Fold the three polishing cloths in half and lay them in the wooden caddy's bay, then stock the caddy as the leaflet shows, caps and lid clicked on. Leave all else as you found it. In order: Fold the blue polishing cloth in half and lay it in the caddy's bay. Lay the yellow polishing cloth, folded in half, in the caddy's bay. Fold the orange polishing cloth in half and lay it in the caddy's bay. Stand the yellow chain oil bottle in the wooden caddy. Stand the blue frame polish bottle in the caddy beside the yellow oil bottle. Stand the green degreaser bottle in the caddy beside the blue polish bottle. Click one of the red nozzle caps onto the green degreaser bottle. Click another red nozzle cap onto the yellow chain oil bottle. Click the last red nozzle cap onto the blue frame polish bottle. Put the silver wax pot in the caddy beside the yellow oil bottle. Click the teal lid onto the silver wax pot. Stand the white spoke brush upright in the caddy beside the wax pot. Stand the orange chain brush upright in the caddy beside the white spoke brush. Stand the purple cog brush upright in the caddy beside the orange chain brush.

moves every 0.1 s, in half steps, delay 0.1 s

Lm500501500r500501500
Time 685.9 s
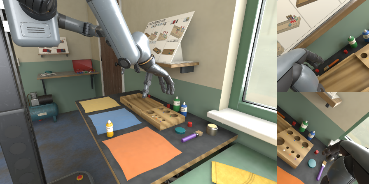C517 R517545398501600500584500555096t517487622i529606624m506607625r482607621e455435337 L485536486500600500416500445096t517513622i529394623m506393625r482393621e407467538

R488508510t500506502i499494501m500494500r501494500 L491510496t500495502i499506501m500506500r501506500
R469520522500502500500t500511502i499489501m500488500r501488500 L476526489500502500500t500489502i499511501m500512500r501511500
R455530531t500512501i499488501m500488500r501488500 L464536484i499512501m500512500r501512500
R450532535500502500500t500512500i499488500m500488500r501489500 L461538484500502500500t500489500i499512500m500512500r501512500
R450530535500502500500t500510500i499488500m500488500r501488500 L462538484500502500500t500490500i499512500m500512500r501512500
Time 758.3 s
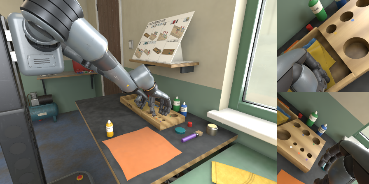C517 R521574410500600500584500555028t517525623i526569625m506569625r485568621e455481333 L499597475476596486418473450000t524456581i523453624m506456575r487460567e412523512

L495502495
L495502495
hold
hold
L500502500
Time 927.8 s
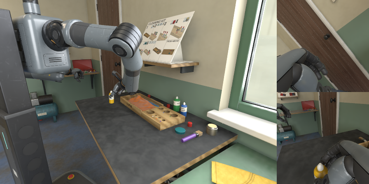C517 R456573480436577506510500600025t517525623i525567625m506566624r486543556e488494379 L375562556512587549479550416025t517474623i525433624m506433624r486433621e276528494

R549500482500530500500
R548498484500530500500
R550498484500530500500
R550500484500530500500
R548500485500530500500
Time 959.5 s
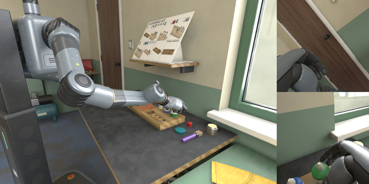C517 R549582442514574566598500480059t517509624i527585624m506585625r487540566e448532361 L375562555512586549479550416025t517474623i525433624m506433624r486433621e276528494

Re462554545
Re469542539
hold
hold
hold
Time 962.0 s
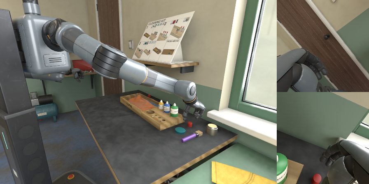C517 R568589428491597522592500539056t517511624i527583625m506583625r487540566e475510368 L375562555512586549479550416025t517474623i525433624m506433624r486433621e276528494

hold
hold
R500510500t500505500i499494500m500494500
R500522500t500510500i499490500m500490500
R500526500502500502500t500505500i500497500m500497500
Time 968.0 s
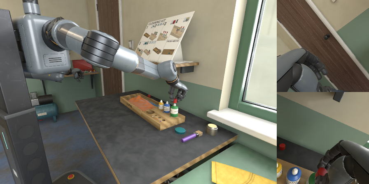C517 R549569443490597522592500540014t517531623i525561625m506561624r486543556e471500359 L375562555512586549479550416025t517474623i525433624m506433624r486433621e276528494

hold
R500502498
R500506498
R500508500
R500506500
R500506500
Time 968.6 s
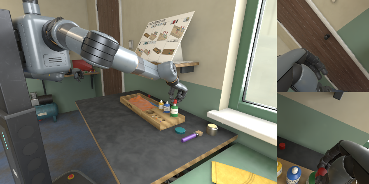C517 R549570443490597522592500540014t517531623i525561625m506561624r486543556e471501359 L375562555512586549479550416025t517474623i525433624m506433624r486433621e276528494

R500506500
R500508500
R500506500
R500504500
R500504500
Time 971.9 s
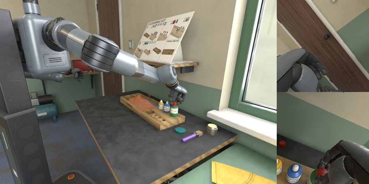C517 R549573443490597522592500540014t517530623i525560625m506560624r486543556e470503359 L375562555512586549479550416025t517474623i525433624m506433624r486433621e276528494

hold
hold
hold
R500502500
R500504500
R500504500
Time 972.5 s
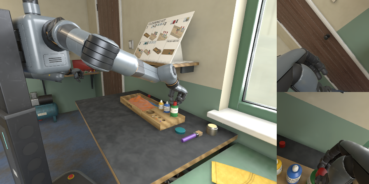C517 R549573443490597522592500540014t517530623i525560625m506560624r486543556e471503359 L375562555512586549479550416025t517474623i525433624m506433624r486433621e276528494

R500504500
hold
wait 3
Rt503523492i499486495m500490496
Rt501508498i500495499m500497499
Rt500499500i500501500m500501500
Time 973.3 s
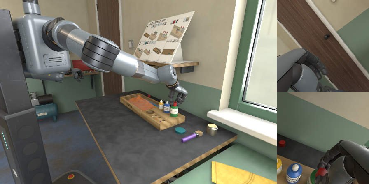C517 R549574443490597522592500540014t517530623i525561625m506561624r486543556e471503360 L375562555512586549479550416025t517474623i525433624m506433624r486433621e276528494

Rt500499500i500501500m500501500
Rt500499500i500502500m500502500
Rt500498500i500502500m500502500
Rt500495500i501506500m500506500r500499502
Rt500490500i501511500m500511500r500499505
Rt500493500r500498507
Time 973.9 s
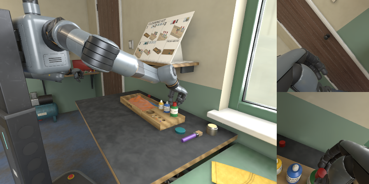C517 R549573443490597522592500540025t517525624i525567625m506566625r487542557e471503360 L375562555512586549479550416025t517474623i525433624m506433624r486433621e276528494

Rr500498506
Rr500499505
hold
Rr500500502
hold
hold
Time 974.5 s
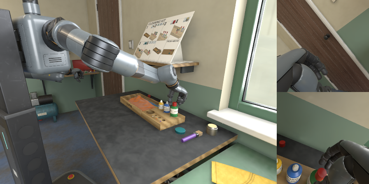C517 R549573443490597522592500540039t517519624i526574625m506574625r487540566e471503360 L375562555512586549479550416025t517474623i525433624m506433624r486433621e276528494

R495490505503502496500
R492480511506502493500
R485482521508506491500
R478488536512510490500
R472494545515512489500
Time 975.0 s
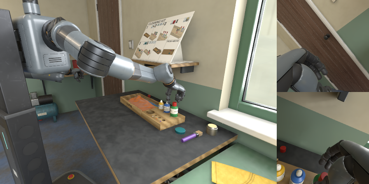C517 R547570447496596527593494536039t517519624i526574625m506574625r487540566e468507358 L375562555512586549479550416025t517474623i525433624m506433624r486433621e276528494

R471500549516514491500
R468502555516514493500e468572524
R467504559511514494500
R467510562511514498500
R466512564510514500500
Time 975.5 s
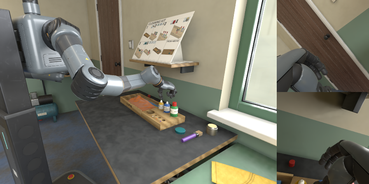C517 R539570462507592539596483522039t517519624i526574625m506574625r487540566e459526363 L375562555512586549479550416025t517474623i525433624m506433624r486433621e276528494

R470514563508514500500
R477518563508514500500
R492524560506514501500
R507530555503514505500e507534563
R518534551501514506500e516524562
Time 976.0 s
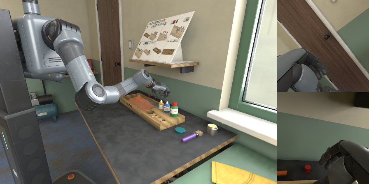C517 R535575479513589544598483507039t517519624i526574625m506574625r487540566e454542379 L375562555512586549479550416025t517474623i525433624m506433624r486433621e276528494

R525536546499514506500
R531534539494512507500
R535528530488510508500
R535526526486508509500
R536526524485508511500
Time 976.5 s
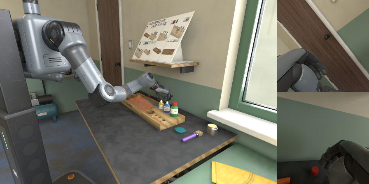C517 R543584490511592537599490497039t517519624i526574625m506574625r487540566e460546396 L375562556512586549479550416025t517474623i525433624m506433624r486433621e276528494

R538526522485508511500
R536524522488508510500
R522514513493504505500
hold
hold
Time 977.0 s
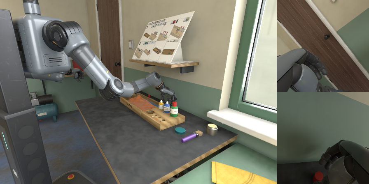C517 R551591494505596528600498492039t517519624i526574625m506574625r487540566e467544411 L375562556512587549479550416025t517474623i525433624m506433624r486433621e276528494

hold
R502508502498500502500t500502500i500498500m500498500
R505516503495500503500t500505499i500496499m500498499
R505518503495500503500t500502500i500498500m500499500
R504518501495502503500
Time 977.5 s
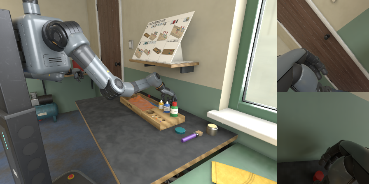C517 R551593494504597525600499492034t517522623i526572625m506572624r487540566e468544412 L375562556512586549479550416025t517474623i525433624m506433624r486433621e276528494

R502514500
R500510500
R500508500
R500508500
R500508500
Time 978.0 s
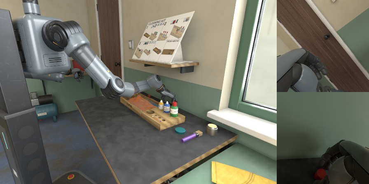C517 R552596494503597524600500491035t517521624i526572625m506573625r487540566e468544415 L375562556512586549479550416025t517474623i525433624m506433624r486433621e276528494

R500508500
R500506500
hold
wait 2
Rt500505500i499493499m500495500
hold
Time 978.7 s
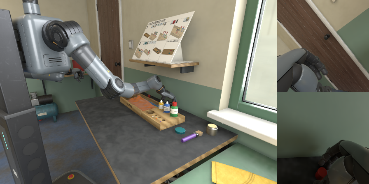C517 R552597494503597524600499491035t517521624i526572625m506573625r487540566e468544415 L375562556512586549479550416025t517474623i525433624m506433624r486433621e276528494

Ri499494500m500495500
Rt500504500i500496500m500495500
Rt500504500i500495500m500495500
Rt500504500i499494500m500495500
Rt500505500m500495500
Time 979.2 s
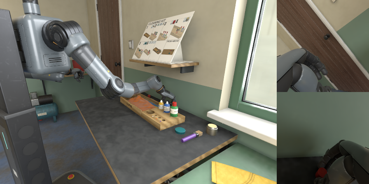C517 R552597494503597524600500491020t517528624i525563625m506565625r487540566e468544415 L375562556512586549479550416025t517474623i525433624m506433624r486433621e276528494

Rt501500500i500500499m500495500
Rt501506499i500495499m500497499
Rt502519494i499489497m500493496r500501498
Rt502526491i499486496m500491495r500500497
Rt502524491r500500497
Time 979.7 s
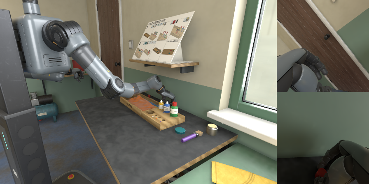C517 R552597494503597524600499491015t517529624i525561625m506561625r487540566e468544415 L375562555512586549479550416025t517474623i525433624m506433624r486433621e276528494

Rt503524492i499486495m500489495r500500497
Rm500488495r500500497
Rt504524492r500500497
hold
Rt504525491i499486495r500501497
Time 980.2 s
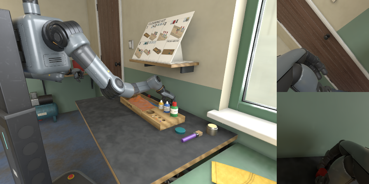C517 R552597494503597524600499491014t516531623i525560625m506561625r487540560e468544415 L375562555512586549479550416025t517474623i525433624m506433624r486433621e276528494

R500492500t504526490i499485494m500487494
R500480498t504527490m500486494r500501498e508494489
R495470495502498498500r500501499
R486466489505494497500t505528489i499485494m500486493r500501499
R475466483509492494500r500501499
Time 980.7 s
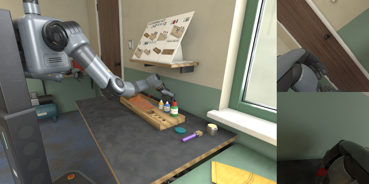C517 R551593494503597525600499492013t515531623i525559625m506561625r487542557e469543413 L375562556512586549479550416025t517474623i525433624m506433624r486433621e276528494

R466464477512490490500t505529488i499484494m500485493r500501499
R461464471512488490500t505532486i499483493m500484492
R460466467509486494500t505531487
R461468463505484495500
R461468461501484496500
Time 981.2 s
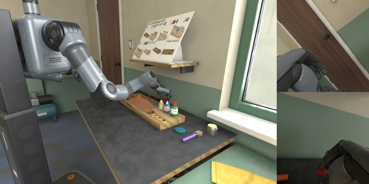C517 R541583487507594535600491503013t516531623i525559625m506561624r486543556e462545396 L375562555512586549479550416025t517474623i525433624m506433624r486433621e276528494

R465468462498484500500
R471470463495482503500e502470441
R479472463491480506500e517460448
R489476465483480511500
R499482467483482511500
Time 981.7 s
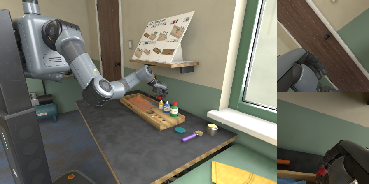C517 R532575476500595530598493520013t516531623i525559625m506561624r486543556e461539380 L375562555512586549479550416025t517474623i525433624m506433624r486433621e276528494

R504490472491488506500
R510496473495496503500
R511498476497498504500
R510500482
hold
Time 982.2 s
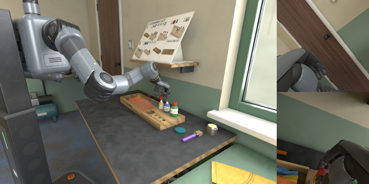C517 R534573469493597523596500528013t516531623i525559625m506561624r486543556e464532374 L375562555512586549479550416025t517474623i525433624m506433624r486433621e276528494

hold
hold
R500500500
R500502498
R502504498
R502506500
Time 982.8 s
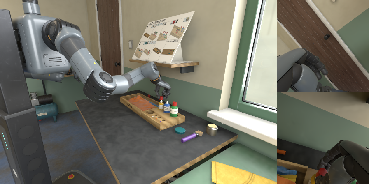C517 R534573468493597523596500528013t516531623i525559625m506561624r486543556e464531373 L375562555512586549479550416025t517474623i525433624m506433624r486433621e276528494

R500506500
R500508500t506531487
R500508500
R500506500
R500506500
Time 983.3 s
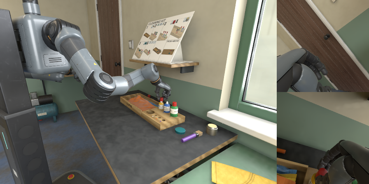C517 R534575468493597523596500528013t516531623i525559625m506561624r486543556e464532374 L375562555512586549479550416025t517474623i525433624m506433624r486433621e276528494

R500506500
R500506500
R498504500
R498504500
R500504500
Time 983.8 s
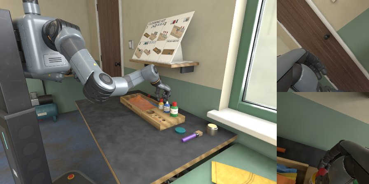C517 R534577468493597523596500528013t516531623i525559625m506561624r486543556e464532374 L375562556512586549479550416025t517474623i525433624m506433624r486433621e276528494

R500504500
R500502500
R500502500
R500504500
hold
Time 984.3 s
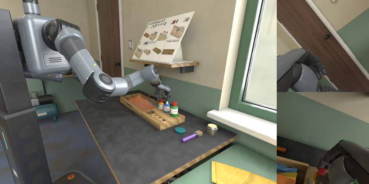C517 R534577468493597523596500528013t516531623i525559625m506561624r486543556e463533374 L375562555512586549479550416025t517474623i525433624m506433624r486433621e276528494

R500506498
R500508498
hold
R500510500
hold
R500512498
hold
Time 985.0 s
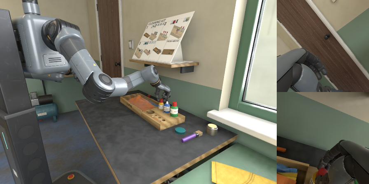C517 R534578468493597524596500528013t517531623i525559625m506561624r486543556e463533374 L375562555512586549479550416025t517474623i525433624m506433624r486433621e276528494

R498514498
hold
R500516498
hold
R498516498
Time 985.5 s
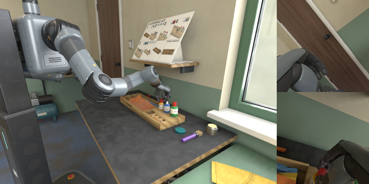C517 R534578468494597524596499528012t517531623i525559625m506560624r486543556e463533374 L375562555512586549479550416025t517474623i525433624m506433624r486433621e276528494

hold
hold
R498512498
R498506498
R500502498
R500496498
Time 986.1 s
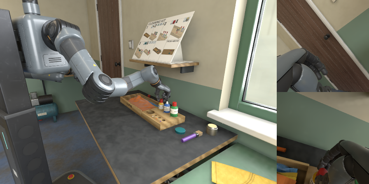C517 R534578468493597524596500528012t517531623i525559625m506560624r486543556e463533374 L375562555512586549479550416025t517474623i525433624m506433624r486433621e276528494

R498492498
R498488500
hold
hold
hold
